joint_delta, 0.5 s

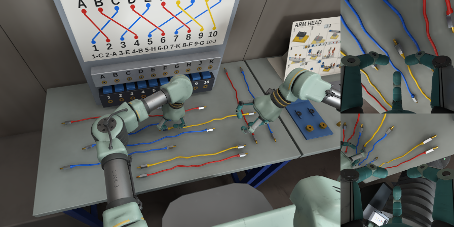R joints 86 63 -71 123 134 -94 -112, 411 -208 1034, 7 45 -89, -92 -31 -23, 42, tips 0 -29 132, 25 14 132, -25 14 132. L joints 84 10 -87 78 122 -121 -72, 542 37 905, 0 14 -99, 100 0 0, 34, tips 0 25 133, 22 -13 133, -22 -13 133. Torso joints 356. Base. Camera 74 168 1698, 55 -16 -82, -23 -97 3

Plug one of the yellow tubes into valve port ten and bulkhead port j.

R500500500500500500500501t500500501i500500500m500500500 L440509508487419535454493t500499499i497502499m503502499 B500500500
